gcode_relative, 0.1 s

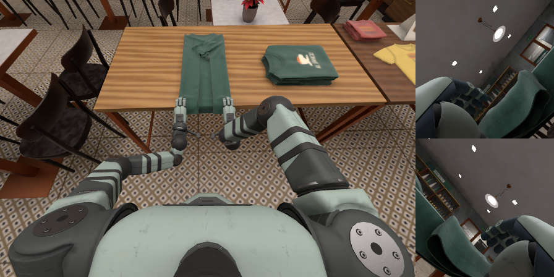R 597 -86 803, 86 4 -50, 50 3 87, 64, tips 13 1 105, 18 78 105, 4 78 105, -10 77 102. L 595 117 803, 86 2 -51, -51 -1 -86, 67, tips 13 1 105, 17 -78 106, 3 -79 105, -11 -78 102. Base. Head 0 63. Camera 118 0 1399, 45 0 -89, 0 -100 0

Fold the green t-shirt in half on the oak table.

T1 G91 G1 X-1.8 Y0.3 Z0.9 A0.0 B0.0 C0.0 S56.6
T1 M100 (thumb) -0.1 2.1 0.0
T1 M100 (index) 0.0 -2.6 0.1
T1 M100 (middle) 0.0 -1.7 0.0
T1 M100 (ring) 0.0 -1.1 0.0
T2 G91 G1 X-1.7 Y-0.4 Z0.8 A0.0 B0.0 C0.0 S60.9
T2 M100 (thumb) 0.0 -1.4 0.1
T2 M100 (index) 0.0 1.4 0.0
T2 M100 (middle) 0.0 1.6 0.0
T2 M100 (ring) 0.0 1.4 0.0
